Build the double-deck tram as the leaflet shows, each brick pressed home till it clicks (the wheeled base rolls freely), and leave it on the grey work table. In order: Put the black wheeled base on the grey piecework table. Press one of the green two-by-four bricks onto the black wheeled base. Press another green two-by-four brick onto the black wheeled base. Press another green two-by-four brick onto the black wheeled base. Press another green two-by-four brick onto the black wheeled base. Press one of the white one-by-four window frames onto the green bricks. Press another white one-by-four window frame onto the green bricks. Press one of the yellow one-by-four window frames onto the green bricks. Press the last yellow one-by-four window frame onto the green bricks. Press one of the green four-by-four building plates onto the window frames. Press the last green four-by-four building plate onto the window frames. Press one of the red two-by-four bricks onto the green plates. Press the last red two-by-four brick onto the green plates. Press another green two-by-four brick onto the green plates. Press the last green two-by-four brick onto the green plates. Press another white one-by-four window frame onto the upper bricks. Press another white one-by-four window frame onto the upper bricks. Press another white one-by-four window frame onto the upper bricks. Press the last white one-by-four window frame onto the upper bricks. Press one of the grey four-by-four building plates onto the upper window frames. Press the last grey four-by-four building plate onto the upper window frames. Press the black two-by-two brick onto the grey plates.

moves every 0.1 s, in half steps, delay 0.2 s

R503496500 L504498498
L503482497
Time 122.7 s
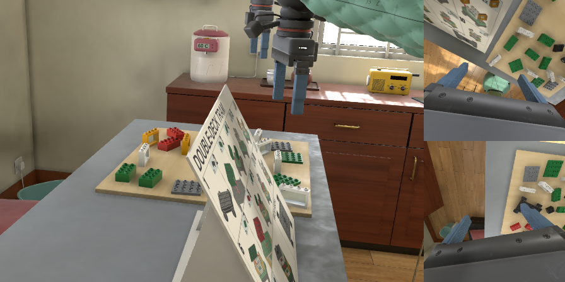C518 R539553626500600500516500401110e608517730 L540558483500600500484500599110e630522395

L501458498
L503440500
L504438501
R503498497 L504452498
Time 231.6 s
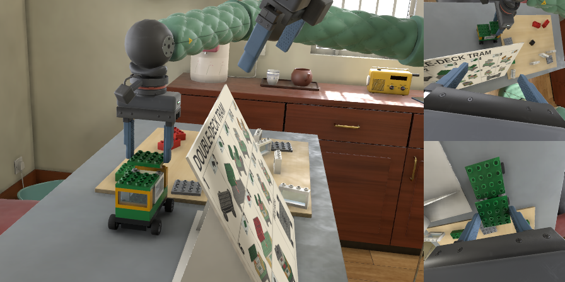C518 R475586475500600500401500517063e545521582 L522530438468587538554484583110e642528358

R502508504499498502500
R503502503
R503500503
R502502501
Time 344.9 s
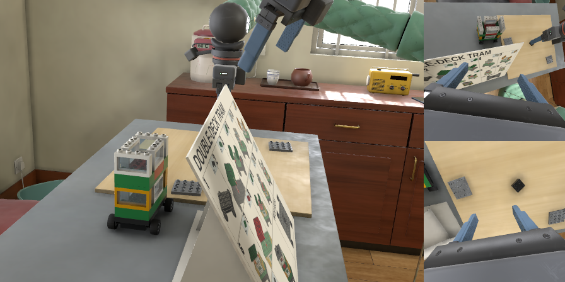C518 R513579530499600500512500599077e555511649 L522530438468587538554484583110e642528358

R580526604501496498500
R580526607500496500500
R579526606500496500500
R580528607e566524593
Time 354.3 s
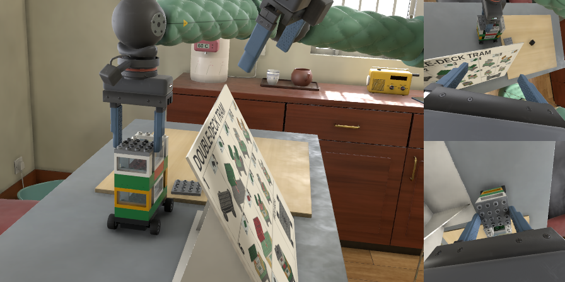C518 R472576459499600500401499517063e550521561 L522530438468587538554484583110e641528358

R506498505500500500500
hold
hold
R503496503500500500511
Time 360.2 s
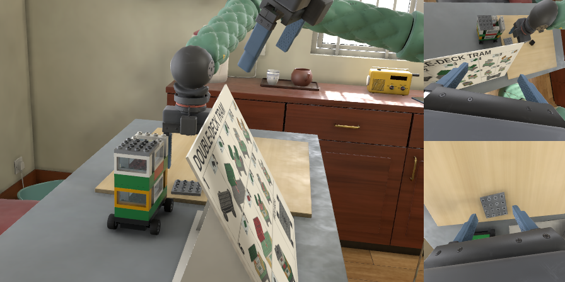C518 R493601501500600500600500494077e546511613 L522530438468587538554484583110e642528358

R503544503
R502522501
R502506501
hold
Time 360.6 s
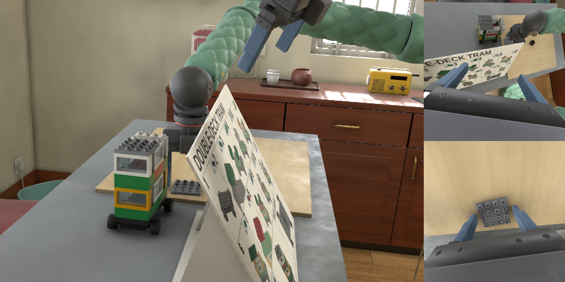C518 R493610501500600500600500494077e545516612 L522530438468587538554484583110e642528358

hold
R502498504500500500473
hold
hold
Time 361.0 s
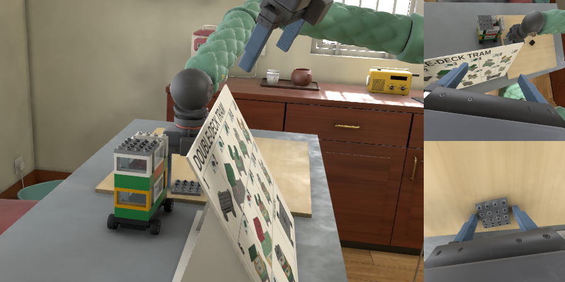C518 R494611501500600500600500494077e545517612 L522530438468587538554484583110e642528358

hold
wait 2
R502484501
R502466501
R502442501e503482490
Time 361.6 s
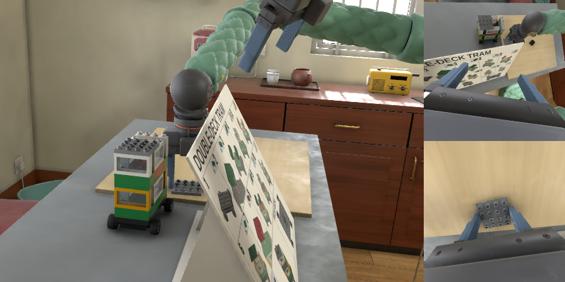C518 R494611501500600500600500494063e545517612 L522530438468587538554484583110e642528358

R499422502e505474491
R494402498498502499500e506466487
R488392495498506499500
R478394492500506500500
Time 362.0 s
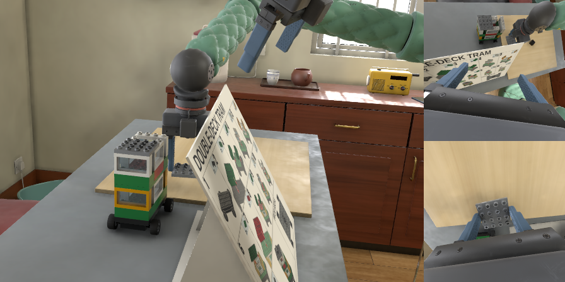C518 R493599501500600500600500494063e546512613 L522530438468587538554484583110e642528358

R466402488502506501500
R455414473500506500500
R446422458500506500500
R450438441499506502500
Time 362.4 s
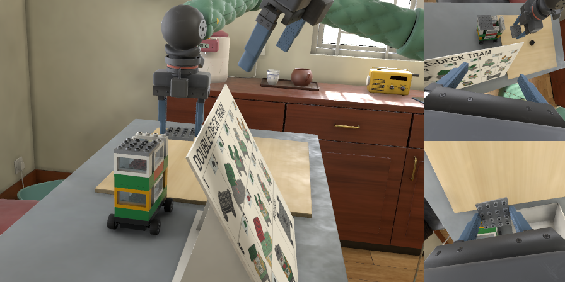C518 R487578499500600500599500489063e548502610 L522530438468587538554484583110e642528358

R461454431499506502500
R472476433499506502500
R481494441
R490504456500502503500
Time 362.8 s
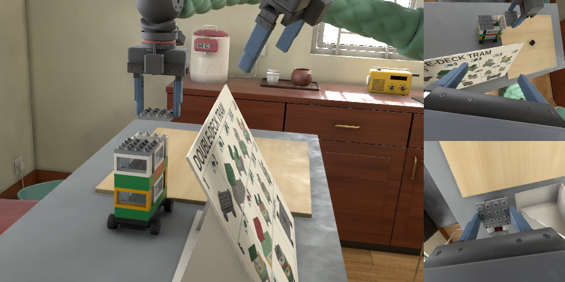C518 R477567486501600500599499485063e548501594 L522530438468587538554484583110e642528358

R499508470502502501500
R501512486500502500500
R502514494
R502508501
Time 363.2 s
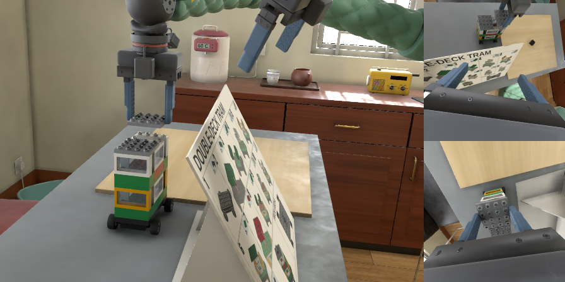C518 R475568477500600500599500483063e549503582 L522530438468587538554484583110e641528358

R503502503
hold
hold
hold
hold
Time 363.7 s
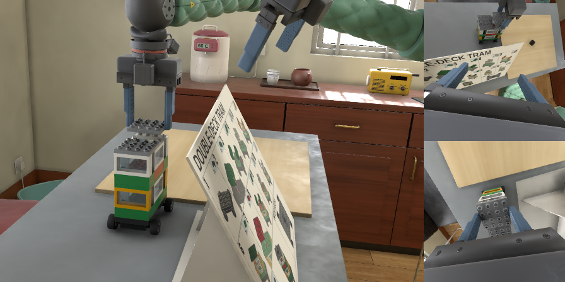C518 R475570476500600500599500483063e549505581 L522530438468587538554484583110e642528358

hold
R502508501
R502518501
R502518501
R502508501
R502504501
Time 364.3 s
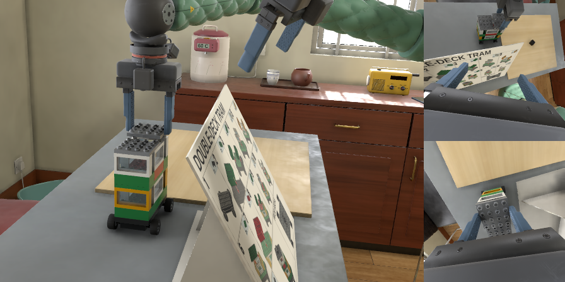C518 R475573476500600500599500483063e548506580 L522530438468587538554484583110e642528358

hold
R503500503
R503504503
R502512501
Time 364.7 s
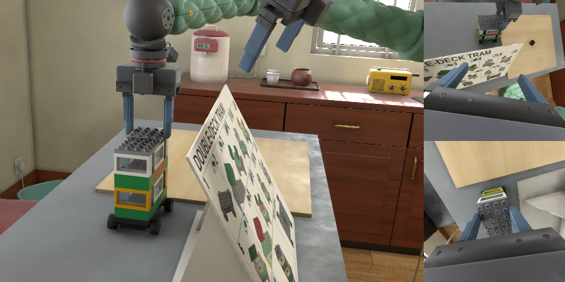C518 R474574476500600500599500483063e548507580 L522530438468587538554484583110e642528358

R502518501
R503524503
R503528503
hold
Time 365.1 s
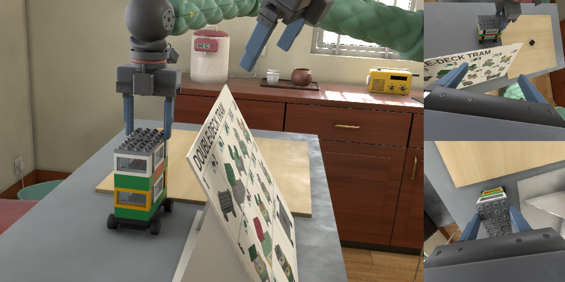C518 R475575476500600500598500483063e548507580 L522530438468587538554484583110e642528358

hold
R503510503
R502498504
R502496504
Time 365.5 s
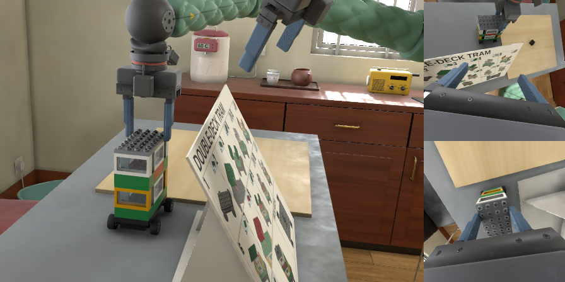C518 R475575476500600500598500483063e548508580 L522530438468587538554484583110e641528358

hold
R505496504
hold
hold
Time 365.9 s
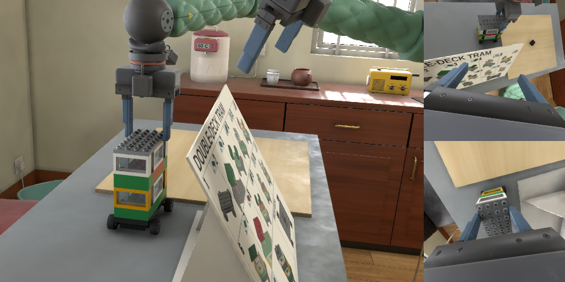C518 R474575476500600500599500483063e548507580 L522530438468587538554484583110e641528358

hold
R503496503500500500511
hold
hold
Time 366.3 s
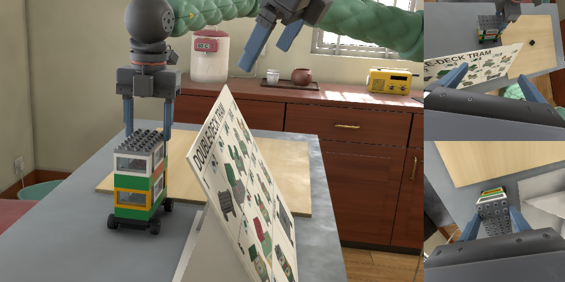C518 R474575476500600500599500483063e548507580 L522530438468587538554484583110e642528358

hold
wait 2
R503474503
R504452508500500500471
R513456529500498500500
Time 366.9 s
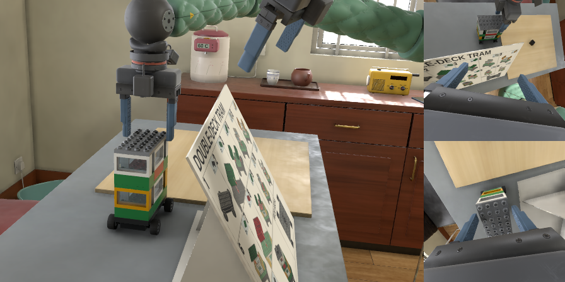C518 R475575476500600500599500483074e548507580 L522530438468587538554484583110e642528358

R526478557500492500500
R537508590500482500500
R548528612500472500500
R553540624498468499500
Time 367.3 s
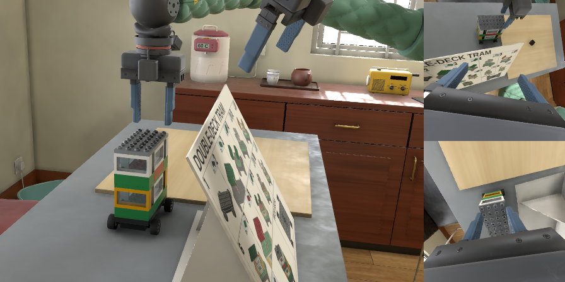C518 R477569481500600500599500485045e548502587 L522530438468587538554484583110e641528358

R556544627498466499500e501516622
R554544620500466500500
R554544620500464500500
R556544621501464498500
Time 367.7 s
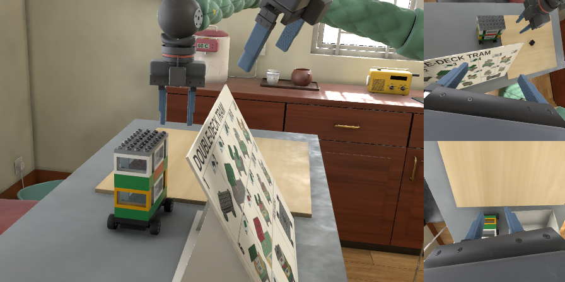C518 R487576505500600499600500506045e549502616 L522530438468587538554484583110e642528358

R555544623501466498500
R553544621501468498500
R550546616501470498500
R542544591500478500500e523528570
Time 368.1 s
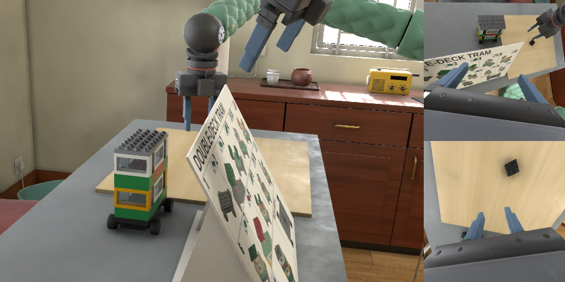C518 R499586529499600500595501532045e554505642 L522530438468587538554484583110e642528358

R529540563500488500500e514522543
R516532531
R505522512
R502510501
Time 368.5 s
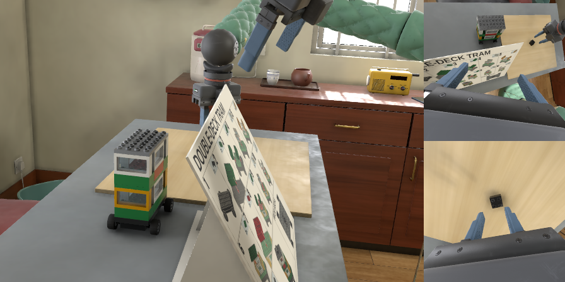C518 R508596548499600500589501546045e560509660 L522530438468587538554484583110e642528358

hold
hold
hold
R500510503
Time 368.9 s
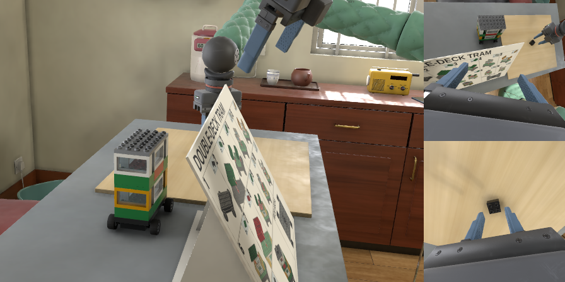C518 R508599549500600500588500547045e560511661 L522530438468587538554484583110e642528358

R500526503
R502542501
R502546501
R502536501
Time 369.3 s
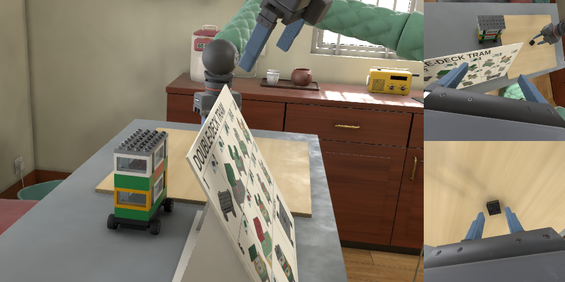C518 R508602550500600500588500547045e560512661 L522530438468587538554484583110e642528358

R502520504
hold
R503500503
hold
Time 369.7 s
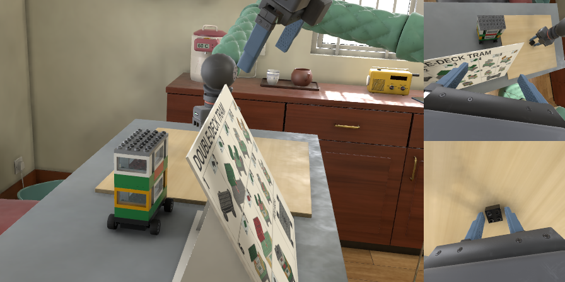C518 R508610550500600500589500547045e559516660 L522530438468587538554484583110e642528358

R502498501500500500473
hold
R500498503
hold
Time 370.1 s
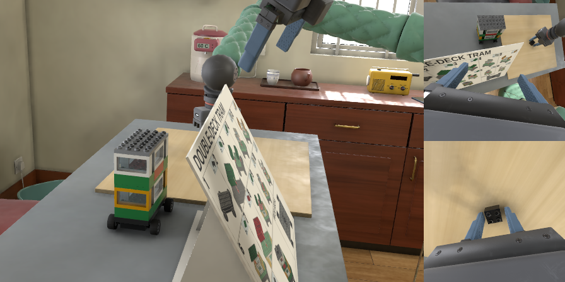C518 R508610550500600500589500547045e559516660 L522530438468587538554484583110e642528358

hold
R502498501
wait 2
R502482501
R501464498
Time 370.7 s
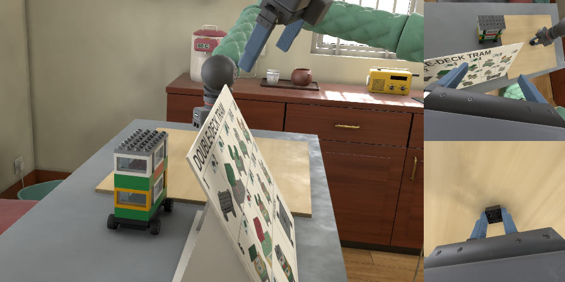C518 R508610550500600500589500547031e559516660 L522530438468587538554484583110e642528358

R495440488500494500500e495478481
R489426473500488500500e490472466
R481418451500482500500e482474446
R476420431500476500500e476476428
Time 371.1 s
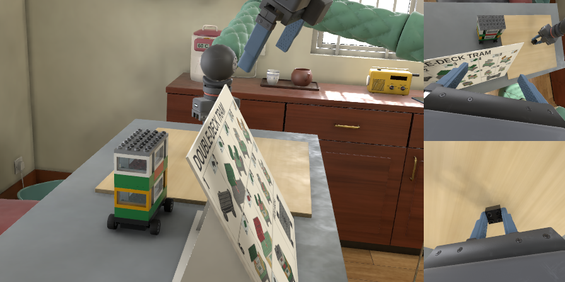C518 R507602548500600500587500549031e559513660 L522530438468587538554484583110e642528358

R466426412500468500500
R459430399500464500500
R455440391500462500500
R453446387499460502500
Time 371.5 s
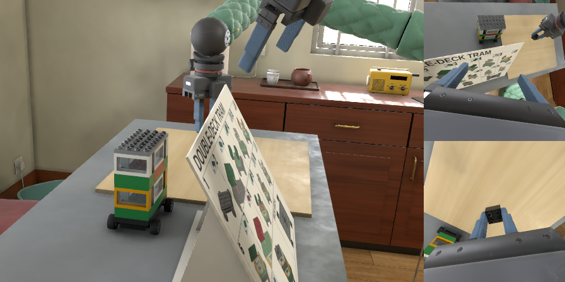C518 R501586532500600500576500565031e555507647 L522530438468587538554484583110e642528358

R454452382499460502500
R453454384499462502500
R454454382499462502500
R453452381499460502500
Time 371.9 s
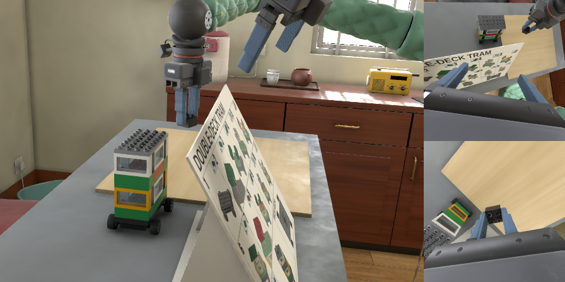C518 R490575508501600500555499584031e549505623 L522530438468587538554484583110e642528358

R453456387499464502500
R457462392499468502500
R464478411497474503500
R472496433499480504500
